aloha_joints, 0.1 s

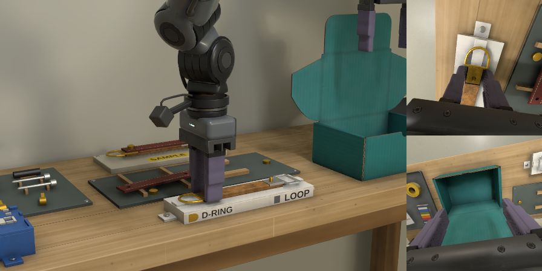R joints -5 7 -52 110 2 -102 50, 253 20 237, 0 0 -100, 0 100 0, 94. L joints -13 47 -26 79 -40 -34 -22, 232 422 30, 0 0 -100, 100 -2 0, 33. Torso joints 756. Base. Camera -568 900 358, 83 -49 -25, -51 -86 0
[-0.230, 0.819, -0.462, 1.384, -0.701, -0.592, -0.387, 0.36, -0.085, 0.122, -0.906, 1.923, 0.042, -1.775, 0.872, 1.00, 0.756, 0.000, 0.000, 0.000]

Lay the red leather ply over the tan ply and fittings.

[-0.238, 0.829, -0.454, 1.404, -0.712, -0.597, -0.373, 0.36, -0.085, 0.122, -0.907, 1.923, 0.042, -1.775, 0.872, 1.00, 0.756, 0.000, 0.000, 0.000]
